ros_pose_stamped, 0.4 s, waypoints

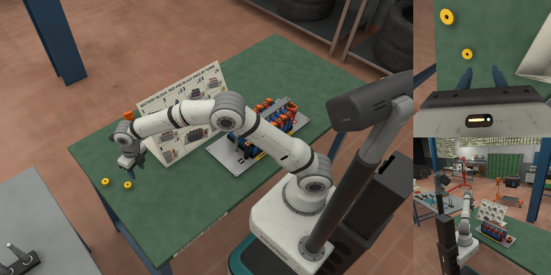R 570 403 77, -1 2 -100, 30 -95 -2, 46. Base. Camera -139 691 1117, 47 -44 -76, -69 -72 -1
pose: {position: {x: 0.5704, y: 0.4026, z: 0.0769}, orientation: {x: -0.988, y: -0.151, z: 0.001, w: 0.008}}
gripper: {position: 0.0456}
base: {forward: 0.0000, left: 0.0000, turn_left: 0.000}

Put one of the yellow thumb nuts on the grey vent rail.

pose: {position: {x: 0.5871, y: 0.4511, z: 0.0538}, orientation: {x: -0.972, y: -0.235, z: 0.003, w: 0.002}}
